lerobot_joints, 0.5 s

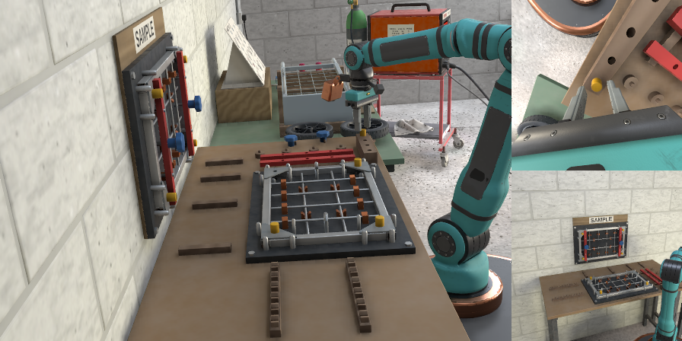R joints 44 -22 124 0 78 -4, 322 -252 74, 0 0 -100, 64 77 0, 37. Camera 380 1728 663, 14 -93 -34, -99 -12 -8
{"j1.pos": 44.0, "j2.pos": -22.3, "j3.pos": 124.2, "j4.pos": 0.0, "j5.pos": 78.0, "j6.pos": -4.3, "grip.pos": 34}

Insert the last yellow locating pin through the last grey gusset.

{"j1.pos": 44.0, "j2.pos": -22.1, "j3.pos": 126.0, "j4.pos": 0.0, "j5.pos": 75.9, "j6.pos": -4.3, "grip.pos": 34}
